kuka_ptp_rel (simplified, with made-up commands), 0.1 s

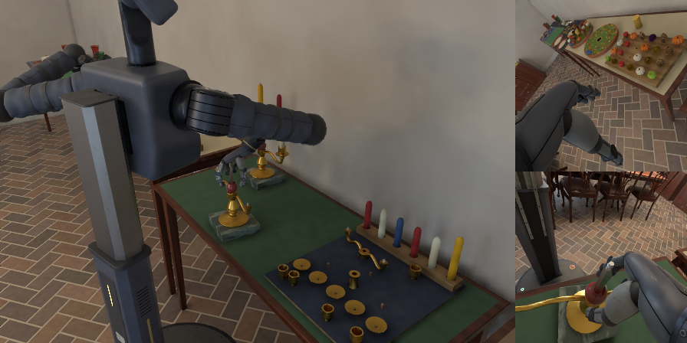R joints 69 18 -99 85 115 -71 -60, 349 4 184, -30 -22 -93, -57 82 0, 56, tips 15 12 125, 24 82 126, 6 83 126, -10 42 60, -21 39 55. L joints 104 140 -83 133 68 -81 42, 200 579 423, 0 0 -100, -62 -78 0, 96, tips 15 12 123, 21 -106 124, 4 -106 125, -13 -107 122, -28 -104 102. Torso joints 812. Camera -570 -929 889, 67 59 -45, 65 -76 -3

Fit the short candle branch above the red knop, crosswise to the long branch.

R: PTP_REL {A1 1.49, A2 0.87, A3 0.82, A4 2.20, A5 0.64, A6 -0.31, A7 2.04}
R: GRIP(63.0)
R: SET_ring({ring_x -0.9, ring_y 0.1, ring_z 1.5})
L: PTP_REL {A1 -0.04, A2 -0.08, A3 0.27, A4 -0.05, A5 0.19, A6 -0.17, A7 -0.02}
SET_torso({t1 -1.2})
